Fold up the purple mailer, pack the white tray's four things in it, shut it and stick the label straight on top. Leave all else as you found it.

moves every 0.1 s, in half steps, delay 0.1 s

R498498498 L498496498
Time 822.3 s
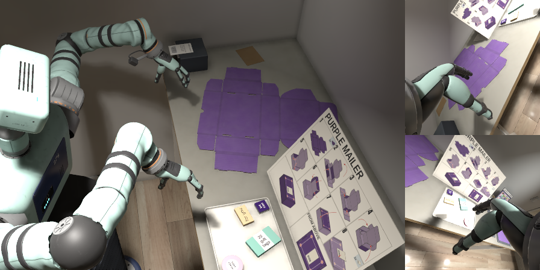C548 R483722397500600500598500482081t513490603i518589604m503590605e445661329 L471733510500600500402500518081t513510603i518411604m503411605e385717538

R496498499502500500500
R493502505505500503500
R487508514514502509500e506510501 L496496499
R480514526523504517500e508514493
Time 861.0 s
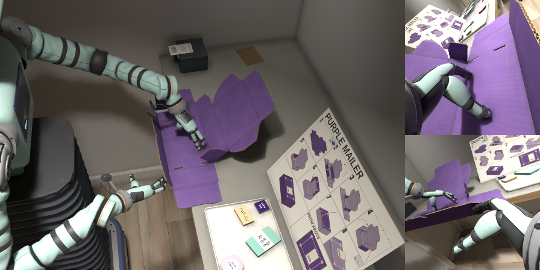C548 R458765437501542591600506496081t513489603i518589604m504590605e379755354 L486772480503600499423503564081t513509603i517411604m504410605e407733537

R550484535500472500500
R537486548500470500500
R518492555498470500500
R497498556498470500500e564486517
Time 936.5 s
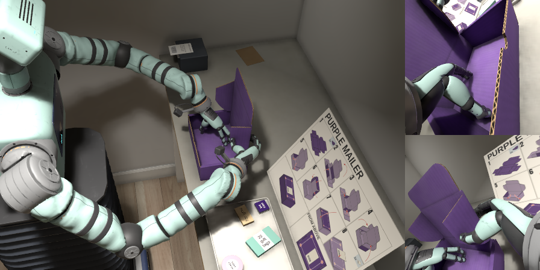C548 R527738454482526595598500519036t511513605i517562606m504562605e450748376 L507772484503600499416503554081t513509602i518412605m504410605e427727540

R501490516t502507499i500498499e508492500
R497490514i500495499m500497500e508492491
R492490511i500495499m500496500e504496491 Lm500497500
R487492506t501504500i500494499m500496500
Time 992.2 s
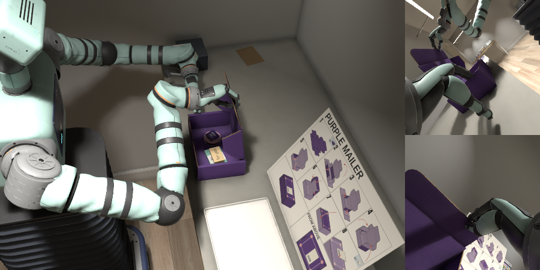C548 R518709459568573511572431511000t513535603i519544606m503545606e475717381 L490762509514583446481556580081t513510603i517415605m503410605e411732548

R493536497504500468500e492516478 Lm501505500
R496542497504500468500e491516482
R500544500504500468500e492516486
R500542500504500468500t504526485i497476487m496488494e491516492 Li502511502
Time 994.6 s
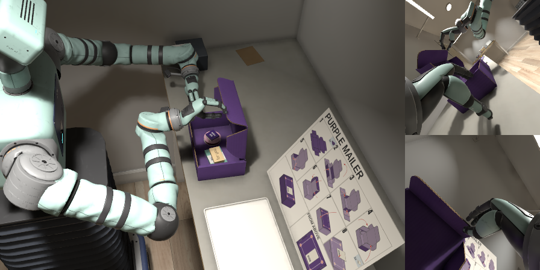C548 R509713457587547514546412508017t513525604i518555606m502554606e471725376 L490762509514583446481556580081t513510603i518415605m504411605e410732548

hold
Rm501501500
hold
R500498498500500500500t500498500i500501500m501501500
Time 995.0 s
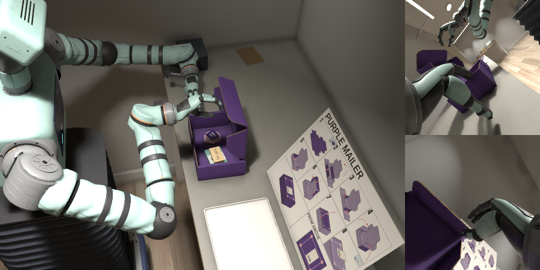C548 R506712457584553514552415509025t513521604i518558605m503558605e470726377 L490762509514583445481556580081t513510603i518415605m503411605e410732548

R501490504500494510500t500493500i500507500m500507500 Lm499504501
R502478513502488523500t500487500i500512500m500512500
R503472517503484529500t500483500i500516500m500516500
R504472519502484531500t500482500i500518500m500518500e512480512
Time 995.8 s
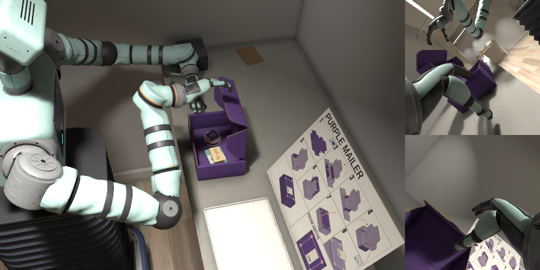C548 R507704464553579530578440520081t513491604i518589604m503588606e474720382 L490762509514583446481556580081t513510603i518415605m503410605e410732548

R512484525500488531500
R516494532496492532500
R523502539494496533500 Lm500504502
R526510544492498533500e507462548
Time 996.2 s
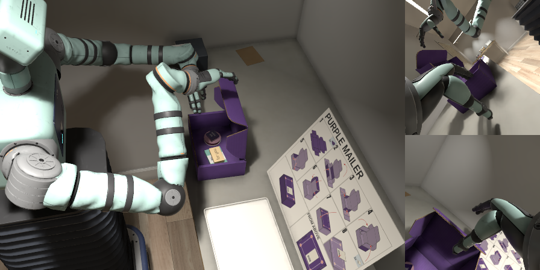C548 R509703471533589531587459527081t513490603i518587605m503589605e475716388 L490762509514583446481556580081t513510603i518415605m503410605e410732548

R528516544492500533500e507458548 Li500511502
R529516542492500533500e506454544 Lm500504501
R519510528494500521500e505464529
hold
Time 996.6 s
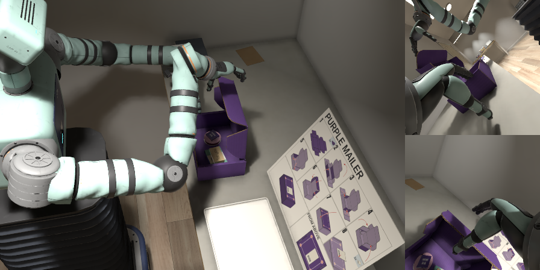C548 R515707481509597524594484529081t513490603i518587605m503590605e477706400 L490762509514583445481556580081t513510603i518415605m503410606e410732548

hold
hold
R507530497499500506500
R510560500495500513500e500510492 Lm500504500
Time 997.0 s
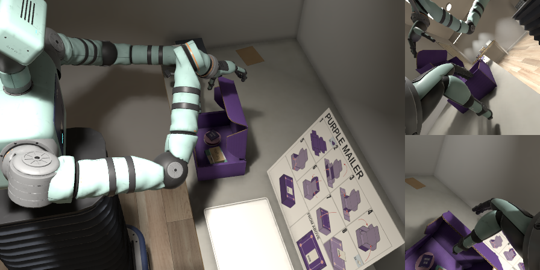C548 R515707481508597524594485529081t513490603i518587605m503590605e477705400 L490762509514583446481556580081t513510603i518415605m503410606e410732548

R508566500496500511500e503504486
R504556499498502508500e500510488
R489540496499502506500e495518493
R469526492499500506500
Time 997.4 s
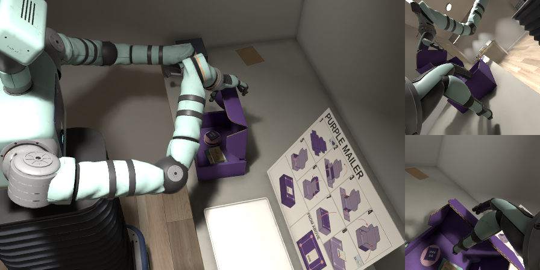C548 R516721481500598522596493529081t513490603i518587605m503590605e477708398 L490762509514583445481556580081t513510603i518415605m503410605e410733548

R453514491499500506500 Lm500505501
R443508489499500506500
R439510488499500506500
R439516490497498506500
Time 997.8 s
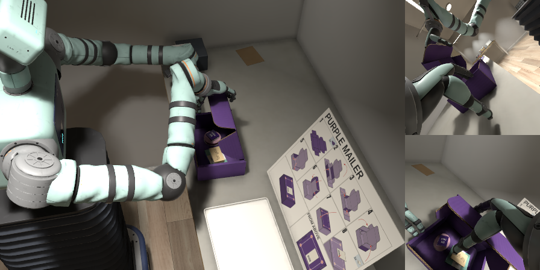C548 R505725479497598521596497529081t513490603i518589604m503590605e475713396 L490762509514583445481556580081t513510603i518415605m503410605e410732548

R441522491497498506500
R443528489499500506500i500501500
R449536490498500508500
R456540494i501500500m500499501
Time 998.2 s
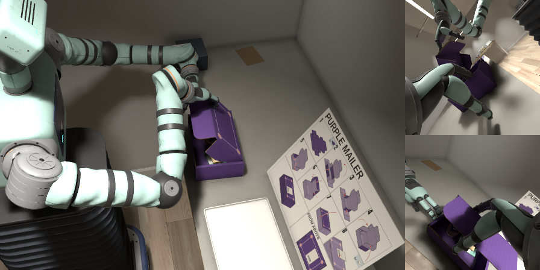C548 R492732477493598520596501529081t513489603i517590604m503591605e472720394 L490762509514583445481556580081t513510603i518415605m503410605e410732548

R474524495499500504500m500498501
R493508497i501499500
Ri500499500
Rm500497501
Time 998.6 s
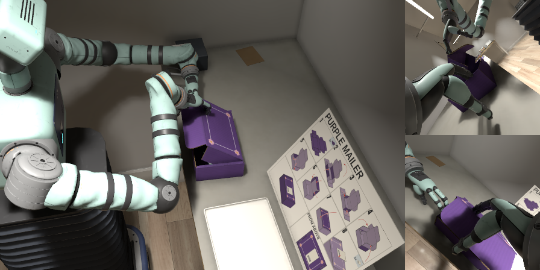C548 R488735476491598519596503529081t513489603i518589604m504590605e471722393 L490762509514583446481556580081t513510603i518415605m503410605e410732548

R502498500500500502500t500503501i499493502m500498501 Lm500505502
R510502500499502504500t500505501i500492501m500499500
R520508502499504506500
R524512503500504500500t500505501i500499501
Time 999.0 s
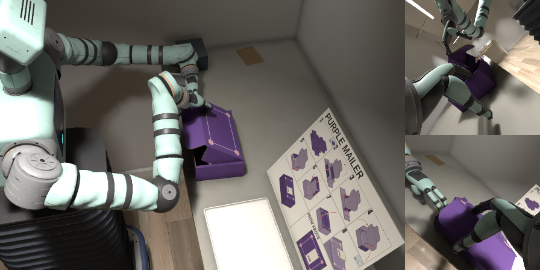C548 R490736477490598519596505528081t513493604i518583605m504589606e471722393 L490762509514583446481556580081t513510603i518415605m503410606e410732548

R522514502502502492500t500505501i499497501m500499500
R518518499503502482500t500507502i499495501m500498501 Li499511502
R516522499507502475500 Lm500506501
R518524499506500479500m500498500
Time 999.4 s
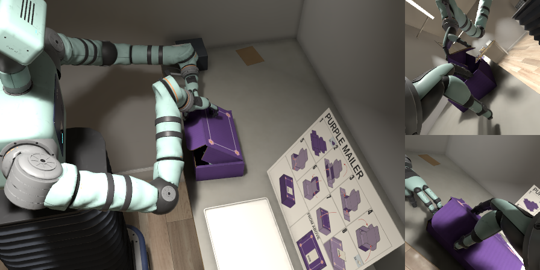C548 R495740478499598521596496526075t513496605i518580606m504588606e471723393 L490762509514583446481556580081t513510603i518415605m503410606e410732548

R522524500504500489500i500498500
R522524500501500494500 Li500511502
R516526499501500494500
R506526499504500489500t499505500 Lm501506500
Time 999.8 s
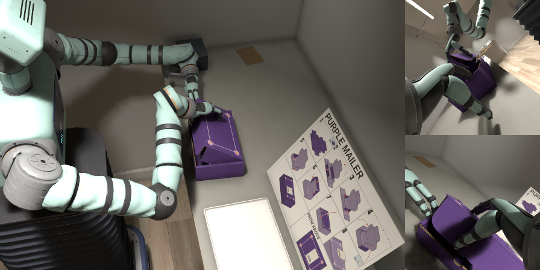C548 R499745478507597523596487526073t513497605i518579606m504586606e470725390 L490762509514583446481556580081t513510603i517415605m503410606e410732548

R496526497505500483500
R491526496503500482500
R489524496503500484500t500506501i500498500 Lm501505501
R493516497t500505501i500496501
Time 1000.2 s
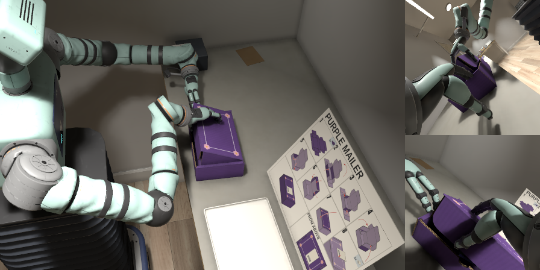C548 R498751478520594527593473525074t513498605i518581605m504586605e467730387 L490762509514583446481556580081t513510603i517415605m503411605e411732548

hold
Li500511502
hold
R498502498
R490502498
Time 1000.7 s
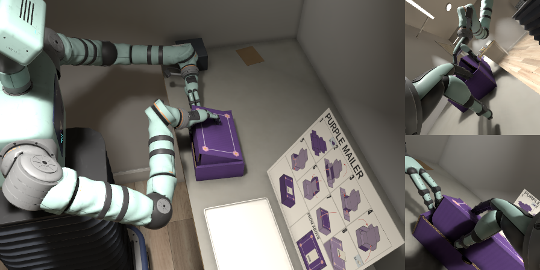C548 R498751478521594527593472525074t513498605i518581606m504587605e467731386 L490762509514583446481556580081t513510603i517415605m504411605e411732548

R480500496499500504500
R473500495499500506500e496506501
R470502496499500506500i500494501
R472506497499500506500m500498500 Lm500505501
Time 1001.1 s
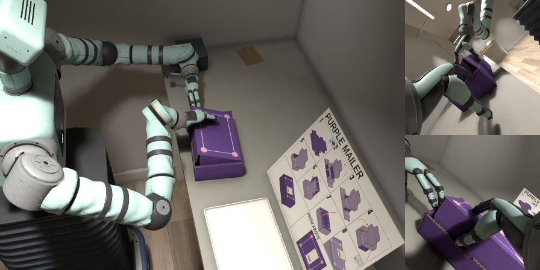C548 R494751477519594527593474525071t513501606i518582605m504588605e466732386 L490762509514583445481556580081t513510603i518415605m504410605e410732548

R474508497498500508500t500501500
R476510497498498508500t500502500i500494500
R480510496497498507500t500503500i499494500m500497500
R484510497497500507500t500504500i499495500 Lm500505501
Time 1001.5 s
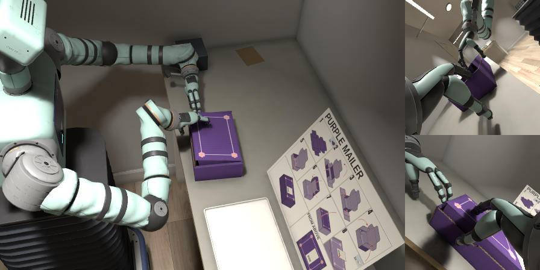C548 R489754477515596526594479526067t513503606i518578606m504587605e463735387 L490762509514583445481556580081t513510603i518415605m504410605e410733548

R488510498499500506500t500506500i500496501m500495501
R494508497499500504500t500506500i500496501m500495501
R498504498t499491498i500506499m500493500
Ri500507499
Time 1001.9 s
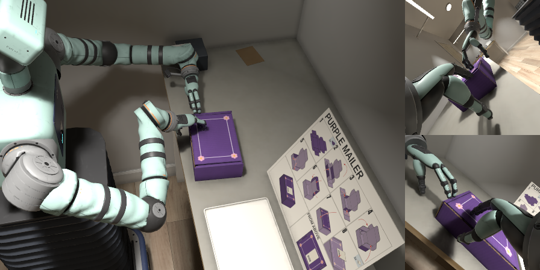C548 R486756477512596524595482526058t513509606i518574606m504585605e463736387 L490762509514583445481556580081t513510603i518415605m504410605e410733548

R498500498m499494500
Rm499494500 Lm499504502
R500498498 L500498498500500500500
hold
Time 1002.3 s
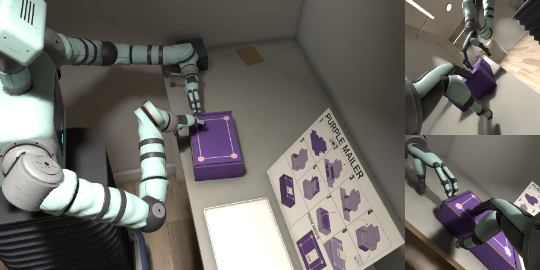C548 R486756476511596524595482526070t512498604i518580605m503582605e462736387 L490762509514582445481557580081t513510603i518416605m504411606e411733548

hold
Li499504501m500502500
Rm500497501
Li499503500m500501499
R498500498 L496506497506500501500
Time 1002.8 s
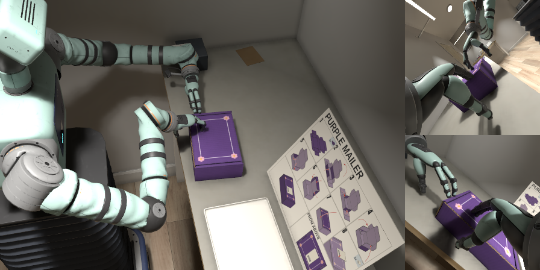C548 R487756477511596524595482526070t512498604i518580605m503580605e462736387 L490762509514582444481557580081t513510603i518419607m503412606e411733548

R496504497 L495512495509498504500i499502500m500500499
R496506497 L497512495
R500504498m500499500 Li500506501
R500504498 Lm501504501
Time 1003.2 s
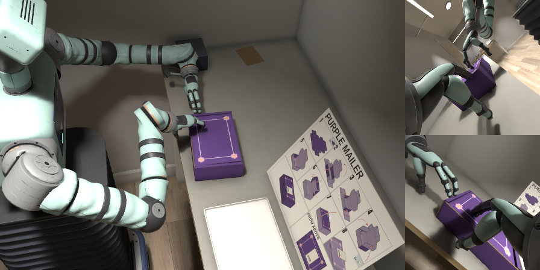C548 R486756477512596524595482526070t512498604i518580605m503580605e462736387 L489763509514583446480556581081t513510603i517415605m502409604e410733548

L499508494i501508502m502504501
Li501509502
Rm500499501 Lm502505501
Li501510502
hold
Li501511502m501506502
R502484498 L499492494
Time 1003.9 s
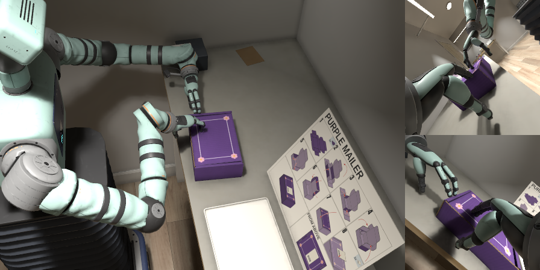C548 R486757476512596524595482526070t512498604i518580605m504580605e462736387 L490762509514583446479556580081t513510603i517416605m504409605e410733548

R500462498 L499472494
R498464500m500501500 L497472495
R496482499 Li500495500m499498500
L496492499i500488498m499496499
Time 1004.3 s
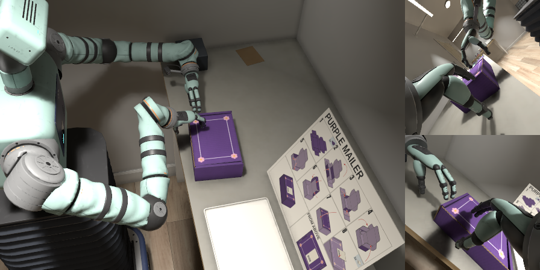C548 R486751477511596524595483526070t512498604i518580605m503580606e462736388 L490759509513584448479554582079t513510603i518424607m504414607e409731550

L498494498502500500500i500487497
hold
L498498498
hold
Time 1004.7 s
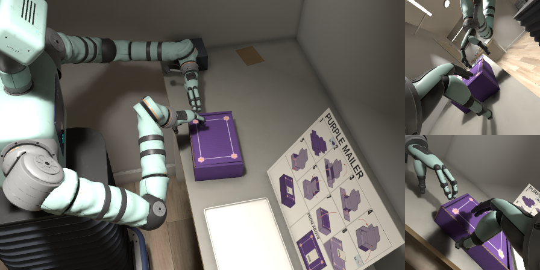C548 R486751477511596524595483526070t512498604i518580605m503580606e462736388 L490759509513585448479553582081t513510603i518413605m503411606e410731550

Li501498499
Lm501500500
Li502498500m502500500
hold
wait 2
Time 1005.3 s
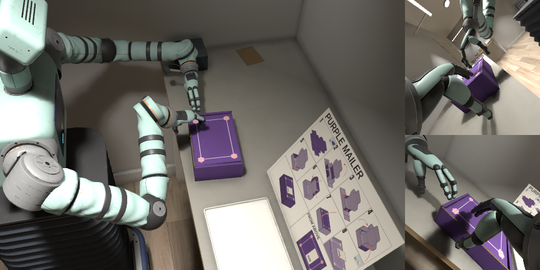C548 R486751477511596524595483526070t512498604i518580605m503580606e462736388 L489759509513585448479553582081t513510603i520412605m505410606e409731550

hold
hold
L498496498e505514485
Le506534467
Le508544457
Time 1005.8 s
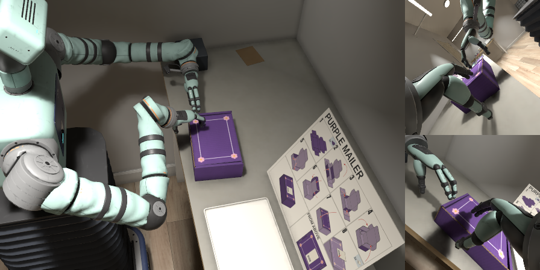C548 R486751477511596524595483526070t512498604i518580605m503580606e462735388 L489758509513585448479553582081t513510603i520411604m505411606e410734547

Le511542451
Le514538448
Le515528456
hold
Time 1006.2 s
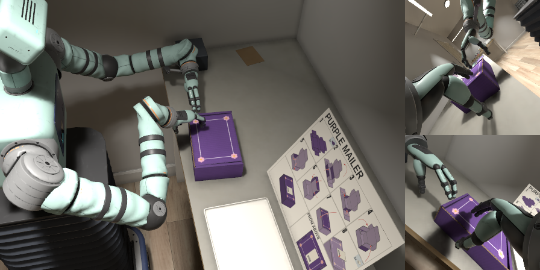C548 R486751477511596524595483526070t512498604i518580605m503580606e462735388 L489759509513585448479553582081t513510603i520411604m505411606e411741539

hold
hold
R522490470498486502500 L497466516500486500500t500497501i500507501m500504500
R548482442494472501500e541458422 L494438533500470500500t500491501i500513501m500509500
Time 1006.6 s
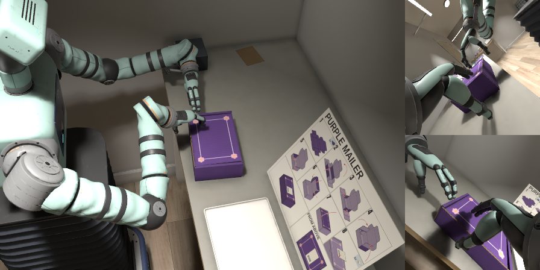C548 R487751476510597524595483528070t512498604i518580605m503580606e462736388 L489758509513585448478553582081t513510603i520411604m505411606e412743536

R556478431492468500500e541446412 L487438538500466500500t500489501i500514501m500511500
R554478431491468502500 L482452541498466498500t500488500i500512500m500511500
R554480433491468502500 L474470548499464496500t499489500i500511500m500511500
R553480435489468502500 L467488553499466494500t500489500i500511500m500512500e442524495
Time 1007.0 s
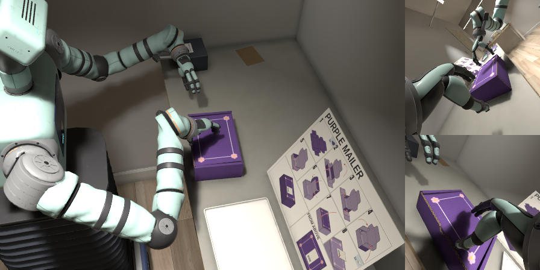C548 R499747462504598519585486550070t512498604i518580605m503580606e470726371 L487746519527584454458554573060t513498605i520428606m505423606e403743541

R553480435489468502500 L465494554498466491500t500487500i500512500m500512500
R556480433491468502500 L466496552497466493500t500489500i500505500m500512500
R556480433492468500500 L466496550499466494500t500490500i500506500m500506500
R551480438492470500500 L466496550499466494500t500497500m500506500
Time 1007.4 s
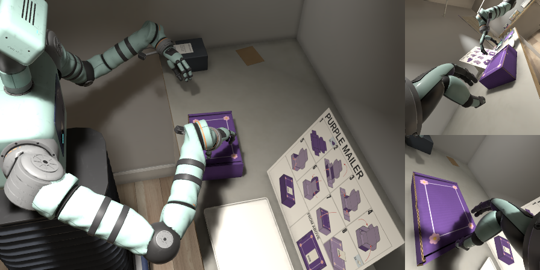C548 R511744447499599512571492570070t512498604i518580605m503580606e473716357 L480745531543582462443557559033t513484605i520439606m505438606e389748539

R530486461494482501500 L466496550499466494500t500496500
R509494485 L466494552499466494500t500497499i500503499m500503499e461518472
L465496552500466492500t501490498i499505499m500505498
L467496553500466492500t500499500i500499500m500501500
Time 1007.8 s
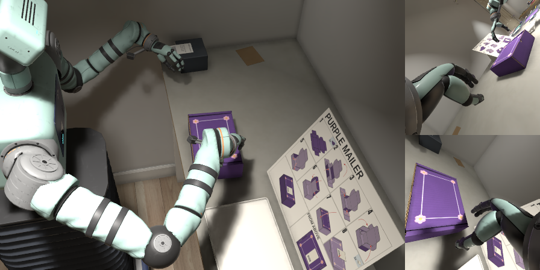C548 R517742441497600509562495578070t512498604i518580605m503580606e473710352 L472745545557579476432561540022t513478604i520444605m505443605e376753533

L468496551499466494500i500498500
L468496549499466494500
L468494549499466494500i500499500
L468494551499466494500e488514467
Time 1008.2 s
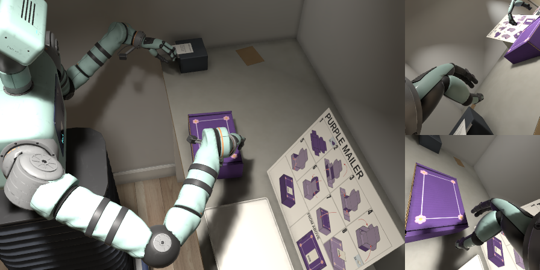C548 R517742441497600509562495578070t512498604i518580605m503580606e473710352 L466744557565576491427565521024t513479605i520442605m505443605e370755527

L468496551499466494500e493514464
L468496551499464494500e496514467
L468494551501464494500e498512467
L468496551502466492500e504512468
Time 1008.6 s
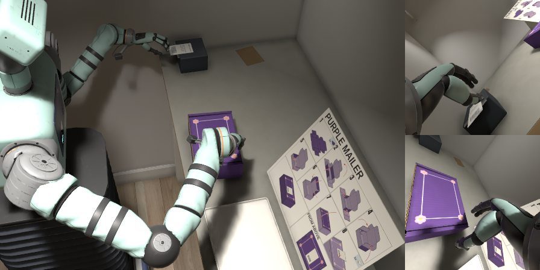C548 R517742441497600509562495578070t512498604i518580605m503580606e473710353 L460744568568573506427568503024t513479605i520442605m505443605e368758521

L472502550500468490500
L481514545500470488500e506510469
L501536529501480484500e497506475
L516552513503490482500e495504483
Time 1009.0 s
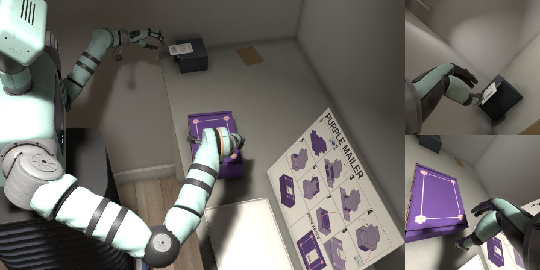C548 R517742441497600509562495578070t512498604i518580605m503580606e473710353 L456748579572566523435575487024t513479605i520442605m505443605e369760513

L513536505502496488500e498502491
L504510501
hold
hold
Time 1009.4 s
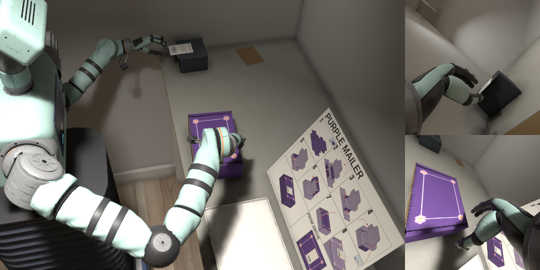C548 R517742441497600509562495578070t512498604i518580605m503580606e473710353 L458752580575562525439578487024t513479605i520442605m505443605e368760512

hold
hold
R496498499 L496496497
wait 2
L498496500
hold
L502496500
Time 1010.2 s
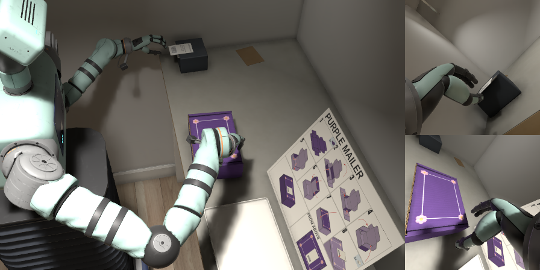C548 R516742441497600509562495578070t512498604i518580605m503580606e473711352 L457752580575562525439578487024t513479605i520442605m505443605e368760512

L516500503e504498513
L527506505e506494523
L531506506e515496519
L531504508
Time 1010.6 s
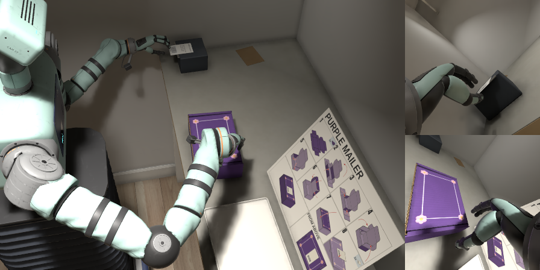C548 R516742441497600509562495578070t512498604i518580605m503580606e473711352 L462753581575562525440578487024t513479605i520442605m505443605e369760515

L526500505
L520496504
L510496502
L502496498
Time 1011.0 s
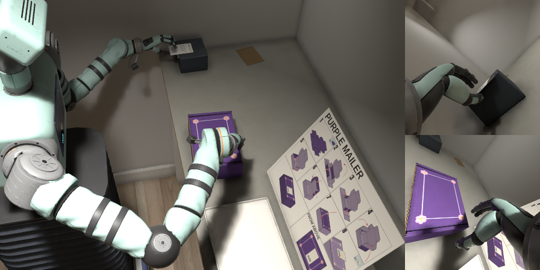C548 R517742441497600509562495578070t512498604i518580605m503580606e473711352 L467754583575562525439578487024t513479605i520442605m505443605e373759517

hold
hold
Lt500497500i500502500m500503500
Lt500495500i500504500m500505500
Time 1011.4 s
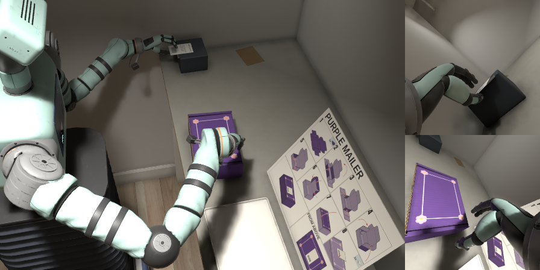C548 R516742441497600509562495578070t512498604i518580605m503580606e473711352 L467754583575562525439578487023t513479605i520442605m505443605e373759517

Lt500495500i500504500m500505500
Lt500495500i500504500m500505500
Lt500495500i500504500m500505500
Lt500495500i500504500m500506500
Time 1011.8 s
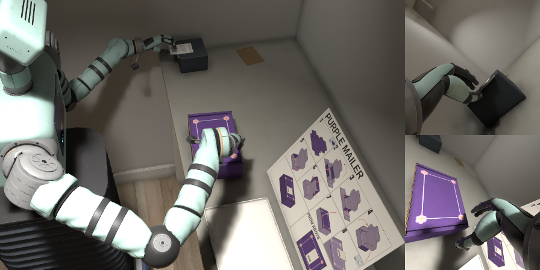C548 R516742441497600509562495578070t512498604i518580605m503580606e473711352 L467754583575562525439578487011t513472605i520447605m505449606e373759517

Lt500495500i500505500m500506500
Lt500495500i500505500m500506500
Lt500495500i500505500m500505500
Lt500495500i500505500
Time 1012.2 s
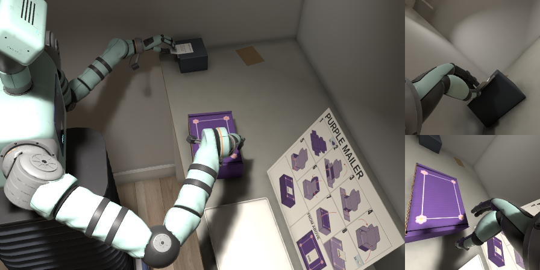C548 R516742441497600509562495578070t512498604i518580605m503580606e473711352 L467754583575562525439578487001t513468605i520453605m505455606e373759517

Lt500497500i500505500m500501499
Lt500495498i500501499m500504498
Lt501491496i499502498m499506496
Lt501487494i498504497m499508495
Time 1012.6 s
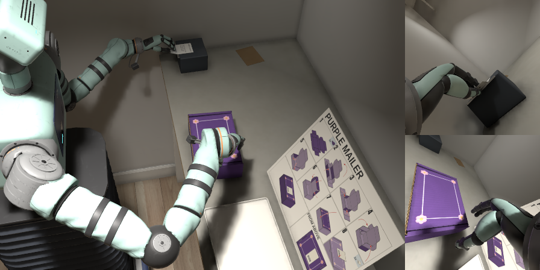C548 R516742441497600509562495578070t512498604i518580605m503580606e473711352 L467754583575562525440579487000t513466605i520455606m506456606e373759517

Lt501488495m499508496
Lt501489496
hold
hold
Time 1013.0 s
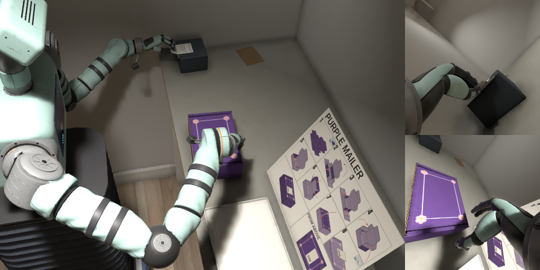C548 R516742441497600509562495578070t512498604i518580605m503580606e473711352 L468754583575562525440579487000t513465604i519455604m505456606e373759517

L484492497
L473486493
L467482492
L469482492
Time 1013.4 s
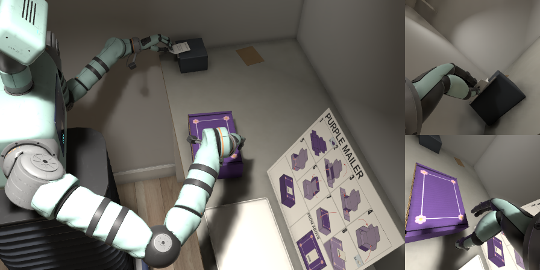C548 R516742441497600509562495578070t512498604i518580605m503580606e473711352 L463752582575562525439578487000t513465604i519455605m505457605e369759517

L471482494
L471480494
L469470492
L465460491
